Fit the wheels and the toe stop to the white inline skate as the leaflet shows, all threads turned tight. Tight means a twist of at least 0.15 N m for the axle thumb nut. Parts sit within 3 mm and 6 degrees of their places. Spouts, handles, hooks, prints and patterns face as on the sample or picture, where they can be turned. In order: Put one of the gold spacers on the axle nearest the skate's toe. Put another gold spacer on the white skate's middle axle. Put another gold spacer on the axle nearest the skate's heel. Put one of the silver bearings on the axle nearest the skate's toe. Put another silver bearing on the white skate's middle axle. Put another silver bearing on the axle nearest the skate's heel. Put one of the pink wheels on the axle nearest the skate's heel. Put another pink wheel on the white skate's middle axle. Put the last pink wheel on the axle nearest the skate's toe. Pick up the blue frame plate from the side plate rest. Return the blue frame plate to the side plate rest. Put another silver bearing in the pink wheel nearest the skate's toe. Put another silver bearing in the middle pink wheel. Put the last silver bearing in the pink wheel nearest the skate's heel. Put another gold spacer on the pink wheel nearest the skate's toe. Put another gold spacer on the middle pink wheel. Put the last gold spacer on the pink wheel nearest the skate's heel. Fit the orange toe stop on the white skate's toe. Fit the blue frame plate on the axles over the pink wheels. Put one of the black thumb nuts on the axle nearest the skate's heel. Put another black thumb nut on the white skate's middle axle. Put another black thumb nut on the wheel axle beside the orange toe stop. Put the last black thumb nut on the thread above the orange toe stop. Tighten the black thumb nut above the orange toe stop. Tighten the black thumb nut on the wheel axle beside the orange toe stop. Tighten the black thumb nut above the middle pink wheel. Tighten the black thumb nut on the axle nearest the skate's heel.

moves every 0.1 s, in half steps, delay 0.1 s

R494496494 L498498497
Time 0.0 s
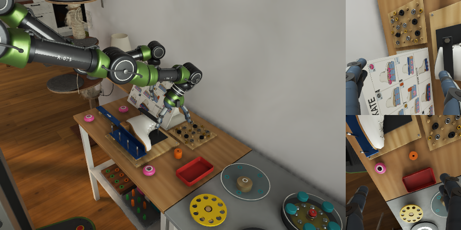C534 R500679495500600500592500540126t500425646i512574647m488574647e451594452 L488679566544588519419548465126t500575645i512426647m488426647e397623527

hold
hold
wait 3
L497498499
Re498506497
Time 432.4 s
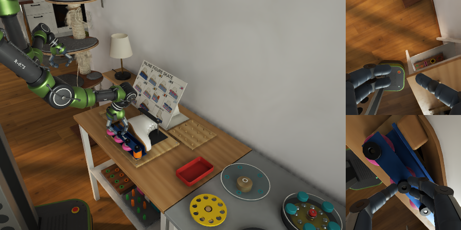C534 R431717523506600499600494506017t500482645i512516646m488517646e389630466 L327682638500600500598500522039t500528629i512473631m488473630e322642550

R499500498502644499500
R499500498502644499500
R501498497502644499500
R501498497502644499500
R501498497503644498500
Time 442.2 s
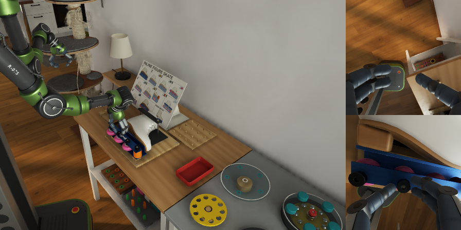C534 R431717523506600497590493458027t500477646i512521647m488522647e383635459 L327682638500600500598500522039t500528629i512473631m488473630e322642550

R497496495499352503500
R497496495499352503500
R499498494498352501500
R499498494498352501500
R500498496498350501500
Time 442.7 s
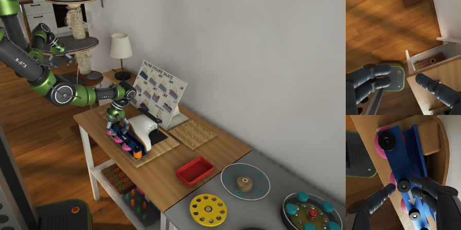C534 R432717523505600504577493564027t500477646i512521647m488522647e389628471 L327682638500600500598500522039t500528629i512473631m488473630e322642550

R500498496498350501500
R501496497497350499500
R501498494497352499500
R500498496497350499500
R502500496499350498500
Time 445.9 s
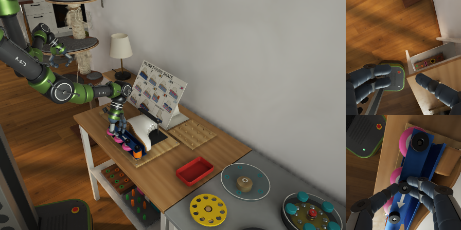C534 R431718523504600505556493583014t500484644i512515646m488516647e388627473 L327682638500600500598500522039t500528629i512473631m488473630e322642550

R500498500501650502500
R502498499501652502500
R502498499501652502500
R502498499501652502500
R501498497501652502500
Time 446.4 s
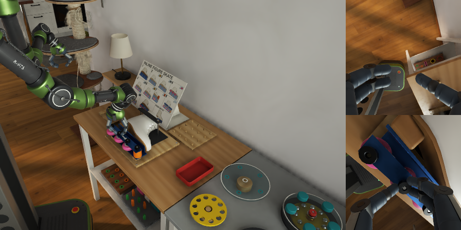C534 R431718524506600498599493485014t500484644i512514646m488516647e387632463 L326682638500600500598500522039t500528629i512473631m488473630e322642550

R501498497503652501500
R501498497503644501500
R501498497503624501500
R500498496503602501500
R500498496502586499500
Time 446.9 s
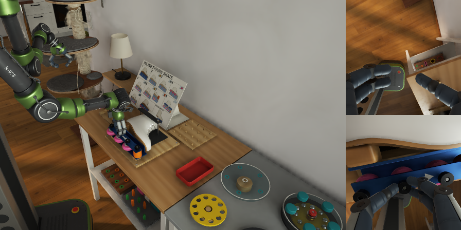C534 R432718524502600494545494411014t500484644i512514646m488516647e378638453 L327682638500600500598500522039t500528629i512473631m488473630e322642550

R500498496502578499500
R500498496502576499500
R500498496502576499500
R500498496502576499500
R500498496502576499500
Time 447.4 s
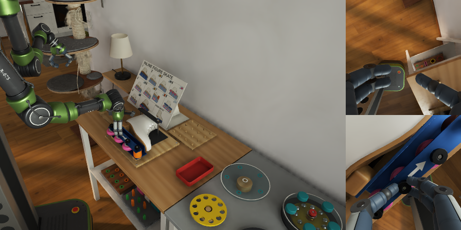C534 R432718524499600494498494400014t500484644i512515646m488516647e373640450 L327682638500600500598500522039t500528629i512473631m488473630e322642550

R500498496502576499500
R500498496501570497500
R500498496501550497500
R496498498t500529485i500480491m500472486
R494498499500512500500
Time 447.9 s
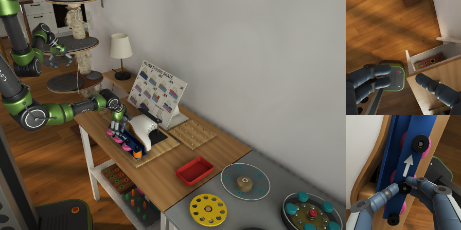C534 R433718524497600495451494413013t500484644i512512645m488517647e370641448 L327682638500600500598500522039t500528629i512473631m488473630e322642550

hold
hold
Rt500526486i500484492m500474487
R494494499t500512495i500492497m500488495
R494480499t500499500i500501500m500500501
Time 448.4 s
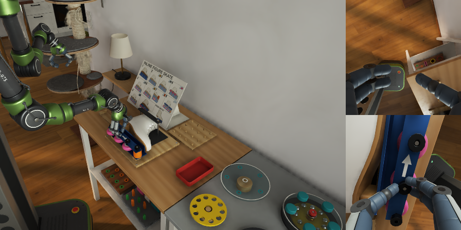C534 R433718524497600495448494415014t500484644i512512645m488517647e370641448 L327682638500600500598500522039t500528629i512473631m488473630e322642550

R493462500502498499500t500498500i500502500m500501500
R491442501505476497500t500498500i500503500m500502500
R489436502510450496500t500496500i500504500m500504499
R490448504509418499500i500506500
R490466506507398500500t500497501i500506501
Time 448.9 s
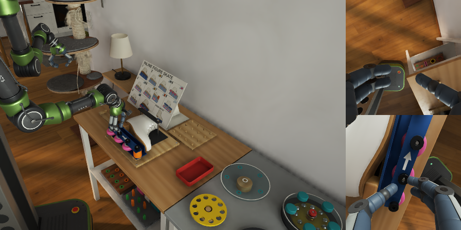C534 R431709524498600498462497408021t500480644i512516646m488521647e368641446 L326682638500600500598500522039t500528629i512473631m488473630e322642550

R492484510506384501500t500498501m500501500
R491492513506378501500
R490496514506376501500i500502500
R488496515506376501500i500501500
R487496513504376500500
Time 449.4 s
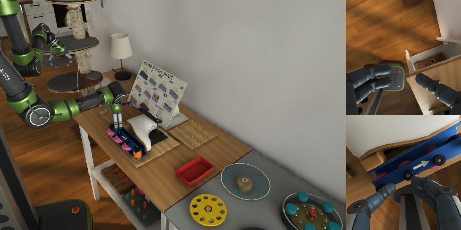C534 R429707526499600499539499408027t500477645i512521647m488522647e374640450 L327682638500600500598500522039t500528629i512473631m488473630e322642550

R489496512503376498500
R486498511504376495500
R486498511504376491500
R485498510503376486500
R485498510504376481500
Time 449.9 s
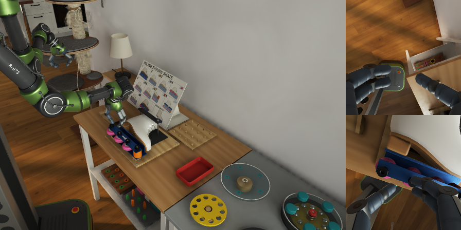C534 R427707529504600502597497478028t500477645i512522647m488522647e384634462 L327682638500600500598500522039t500528629i512473631m488473630e322642550

R484498508506378475500
R484498508510378470500
R484498508510378470500
R485498510509378473500
R485498510503378479500
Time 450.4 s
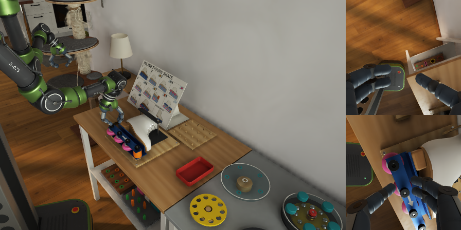C534 R425707531515598515584479550028t500477645i512522647m488522647e380634464 L327682638500600500598500522039t500528629i512473631m488473630e322642550

R488498510496378486500
R488498510486378490500
R489498512478378490500
R487498513473378491500
R487498513471378492500
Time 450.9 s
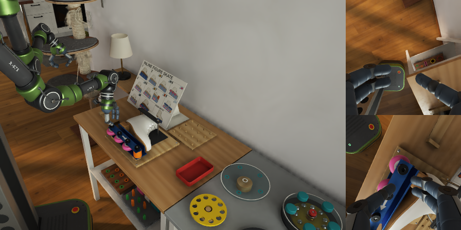C534 R422707535507598519508481598028t500477645i512522647m488522647e377634468 L327682638500600500598500522039t500528629i512473631m488473630e322642550

R486498511472378494500
R488500510475378497500
R488506510481380500500
R489514509486386504500
R492526505493408504500
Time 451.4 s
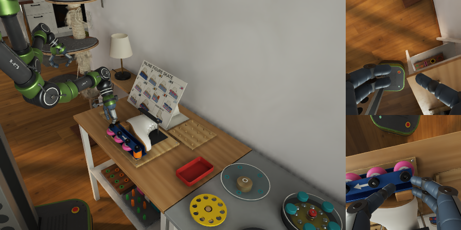C534 R420708537498600506432495573028t500477645i512522647m488522647e373633470 L327682638500600500598500522039t500528629i512473631m488473630e322642550

R493532504498432504500
R496528500499462503500
hold
hold
hold
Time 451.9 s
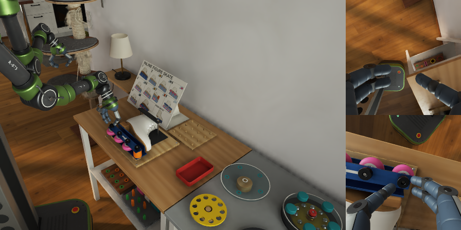C534 R419712538495600503413494550028t500477645i512522647m488522647e372634469 L327682638500600500598500522039t500528629i512473631m488473630e322642550

R498500497
hold
R498504497
R501514497
R501522497
R501524497
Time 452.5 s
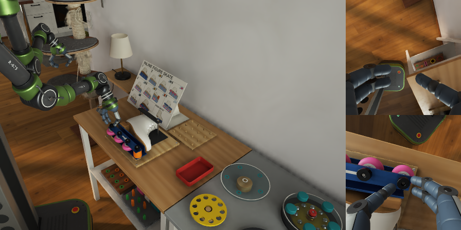C534 R419714538495600503413494549028t500477645i512522647m488522647e372634469 L327682638500600500598500522039t500528629i512473631m488473630e322642550

R500520496
hold
hold
R499500498499498498500
hold
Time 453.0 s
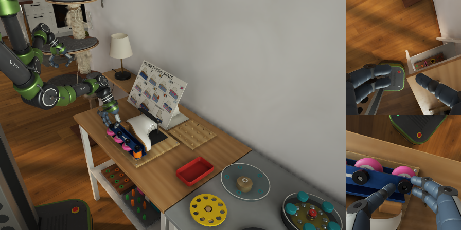C534 R419717538495600503413494550028t500477645i512522647m488522647e373634470 L327682638500600500598500522039t500528629i512473631m488473630e322642550

R499498498
hold
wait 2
Rt500505500i500495500m500495500
hold
Rt500505500i500495500m500494500
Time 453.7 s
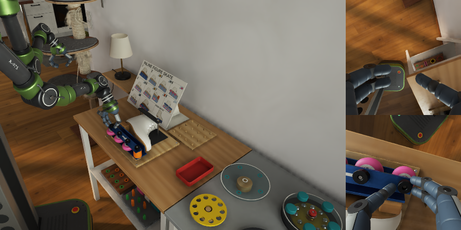C534 R419717538496600502413495549023t500480645i512520647m488520647e373634470 L327682638500600500598500522039t500528629i512473631m488473630e322642550

Rt500505500i500495500m500494500
Rt500502499i500498499m500498499
Rt500506498i500495498m500495498
Rt500510496i500492497m500493497
Rt500510496m500492497
R499498498500514500500t500511496i500491497m500491497
R498498497502540499500t500510496
R498498497502574499500
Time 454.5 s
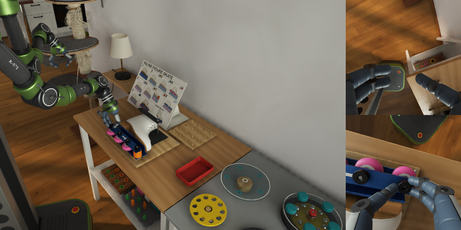C534 R419717538496600502414495550017t500483645i512517647m488517647e373633470 L327682638500600500598500522039t500528629i512473631m488473630e322642550

R498498497500604500500
R496498498500626500500
R496498498500636500500
R496498498500640500500
R496498498498642501500
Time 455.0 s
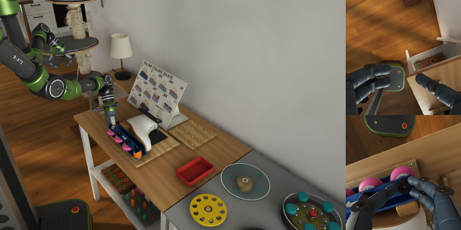C534 R419717538499600506464494593017t500483645i512516646m488517647e378627479 L327682638500600500598500522039t500528629i512473631m488473630e322642550

R496498498498644501500
R498498497499644503500
R499498498499644503500
R499498498501644502500
R497498499500644500500
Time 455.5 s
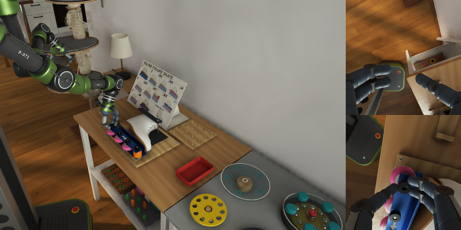C534 R419717538504600504565494576017t500483645i512516646m488516646e387622482 L327682638500600500598500522039t500528629i512473631m488473630e322642550

R497498499500644500500
R500498500501644502500
R500498500503644501500
R500498500503644501500
R500498500503644501500
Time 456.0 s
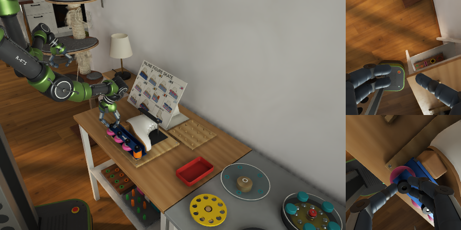C534 R419717538506600498599494488017t500482645i512516646m488516646e384630471 L327682638500600500598500522039t500528629i512473631m488473630e322642550

R501498497503644501500
R501498497503644501500
R501498497502644499500
R501498497503644498500
R501498497503642498500
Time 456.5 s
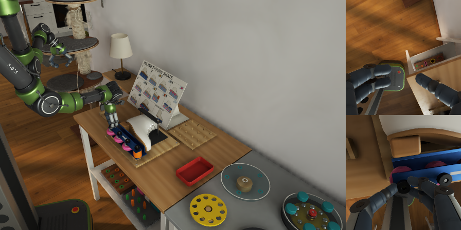C534 R419717538502600494553493416017t500482645i512516646m488516646e377636460 L327682638500600500598500522039t500528629i512473631m488473630e322642550

R501498497503636498500
R501498497503618498500
R499498498503580498500
R499498498i500494498m500494498
R499498498502516496500
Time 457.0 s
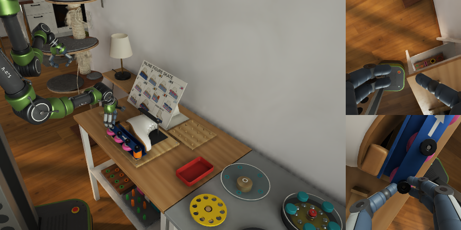C534 R419717538497600494471494405017t500482645i512515646m488516646e370639454 L327682638500600500598500522039t500528629i512473631m488473630e322642550

hold
R499498498501502497500
hold
hold
R499498498500496500500t500510497
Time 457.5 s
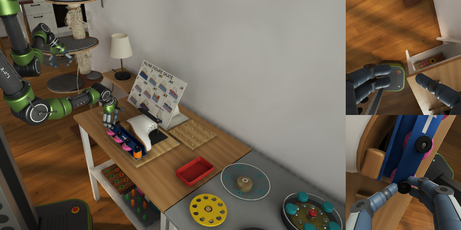C534 R419717539498600495463495407017t500482645i512516646m488516647e369640454 L327682638500600500598500522039t500528629i512473631m488473630e322642550

R499498498500486500500t500505499i500497499m500497499
R496498498500452500500t500499500i500501500m500501500
R496498498500416500500t500498500i500501500m500502500
R496498498500384500500t500497500i500503500m500503500
R496498498501366502500t500497500i500503500m500504500
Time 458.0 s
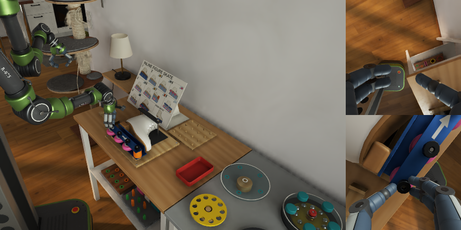C534 R419717538499600494491494401021t500480645i512518647m488518647e370639454 L327682638500600500598500522039t500528629i512473631m488473630e322642550

R496496500503356501500
R497496499503352501500t500499499
R497496499503350501500i500502500
R496496498501350502500m500501500
R496496498501350502500t500500501
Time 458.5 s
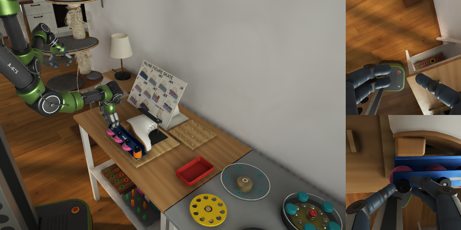C534 R419717538506600496584493446027t500477645i512521647m488521647e381634465 L327682638500600500598500522039t500528629i512473631m488473630e322642550

R496496498499350503500
R497498495499350503500
R499496494499352503500
R499496494499352503500
R499496494498352501500
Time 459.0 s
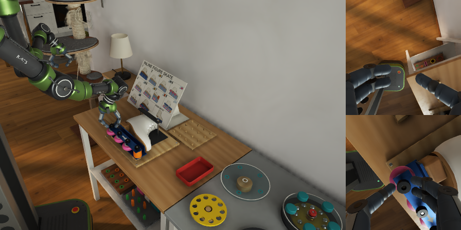C534 R419717538506600503589494544027t500477646i512522647m488522647e387625479 L327682638500600500598500522039t500528629i512473631m488473630e322642550

R499496494498350501500
R499498494498350501500
R500498496498350501500
R501498497497350499500
R501498497499352498500
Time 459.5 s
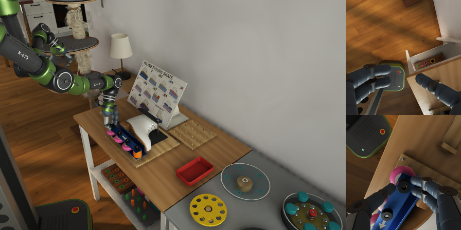C534 R419717538501600506518494598027t500477646i512522647m488522647e385623483 L327682638500600500598500522039t500528629i512473631m488473630e322642550

R501498497499352498500
R501498497499352498500
R501498497499352498500
R500498496499382498500
R500498496499428498500
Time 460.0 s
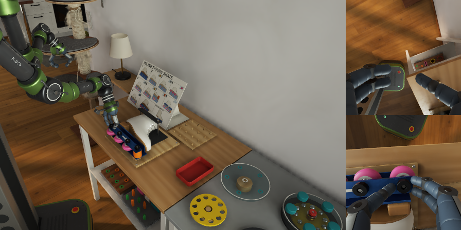C534 R419717538495600504421494561027t500477646i512522647m488522647e374632472 L327682638500600500598500522039t500528629i512473631m488473630e322642550

hold
hold
hold
hold
Rt500506500i500495500m500495500
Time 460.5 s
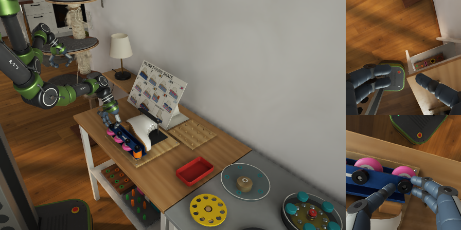C534 R419717538495600503413494549027t500477646i512522647m488522647e373633470 L327682638500600500598500522039t500528629i512473631m488473630e322642550

hold
Rt500506500i500495500m500495500
Rt500501500i500495500m500494500
Rt500503499i500498499m500498499
Rt500507497i500496498m500495498
Rt500512495i500493497m500493497
Rt500512495i500492497m500491497
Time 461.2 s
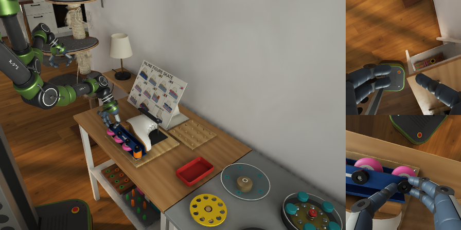C534 R419717538495600503413494549018t500483645i512517646m488518647e373633470 L327682638500600500598500522039t500528629i512473631m488473630e322642550

R498498497500506500500
R496498498500530500500
R496498498500560500500
R496498498500596500500
R495498496500620500500
R495498496499634498500
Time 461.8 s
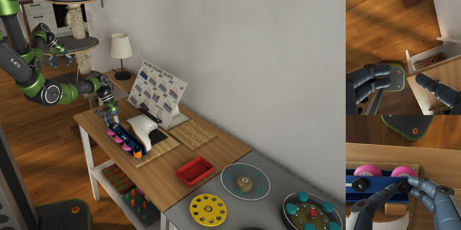C534 R419717538496600504429494570017t500483645i512517646m488517647e375631474 L327682638500600500598500522039t500528629i512473631m488473630e322642550

R496498498499640498500
R496498498498642501500
R496496498498644501500
R496496498499644503500
R497498499498644501500
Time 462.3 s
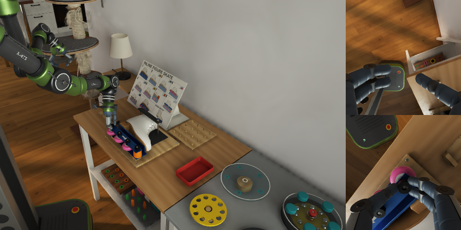C534 R419717538502600506515494599017t500483645i512516646m488517647e383623483 L327682638500600500598500522039t500528629i512473631m488473630e322642550

R497498499501644502500
R497498499501644502500
R497498499501644502500
R498498501501644502500
R498498501501644502500
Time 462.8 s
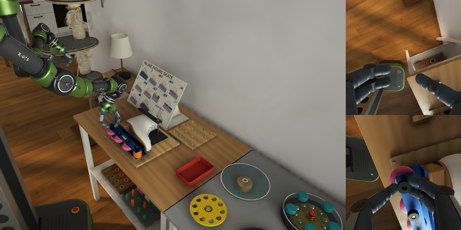C534 R418717538506600501594494533017t500483645i512516646m488517646e387626477 L327682638500600500598500522039t500528629i512473631m488473630e322642550

R500498500501646502500
R500498500503646501500
R500498500503646501500
R502498499503644501500
R502498499503644501500
